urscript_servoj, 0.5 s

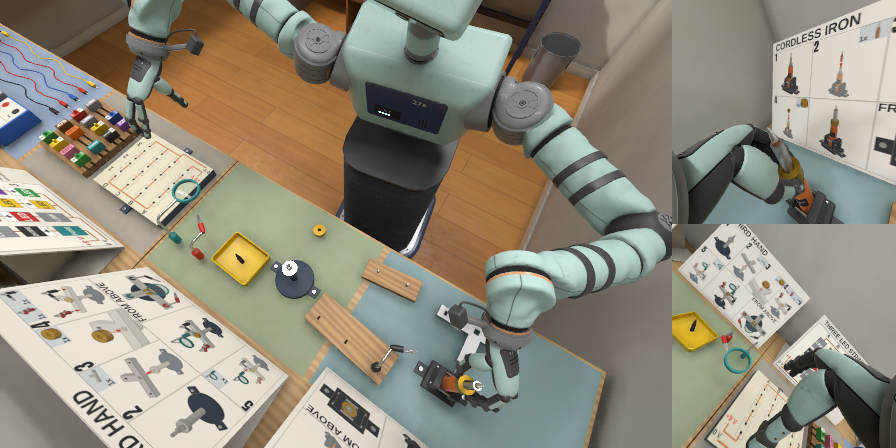R joints 92 126 -52 121 -104 85 -166, 443 -420 238, 0 0 -100, 98 -21 0, 81, tips 13 -10 103, 18 89 104, 3 90 105. L joints 81 72 -44 106 85 -107 140, 649 285 134, 32 -27 -91, -64 -77 0, 22, tips 13 -21 105, 20 -56 105, 6 -56 105. Torso joints 117. Base. Camera 719 95 694, -40 -20 -90, -42 91 -2
servoj([1.6119, 2.2046, -0.9057, 2.1124, -1.8218, 1.4874, -2.8975]) # right
rq_move(0) # right
set_thumb([0.013, -0.010, 0.103]) # right
set_index([0.018, 0.089, 0.104]) # right
set_middle([0.003, 0.090, 0.105]) # right
servoj([1.4093, 1.2653, -0.7739, 1.8428, 1.4901, -1.8708, 2.4430]) # left
rq_move(185) # left
set_thumb([0.013, -0.021, 0.105]) # left
set_index([0.020, -0.056, 0.105]) # left
set_middle([0.006, -0.056, 0.105]) # left
set_torso([0.117])
set_base([0.000, 0.000, 0.0000])

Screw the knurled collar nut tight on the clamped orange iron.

servoj([1.6131, 2.2075, -0.9066, 2.1137, -1.8197, 1.4862, -2.8983]) # right
servoj([1.4151, 1.2620, -0.7773, 1.8506, 1.4961, -1.8835, 2.4584]) # left
rq_move(232) # left
set_thumb([0.014, -0.029, 0.103]) # left
set_index([0.020, -0.053, 0.104]) # left
set_middle([0.006, -0.053, 0.104]) # left
set_base([0.000, 0.000, -0.0002])
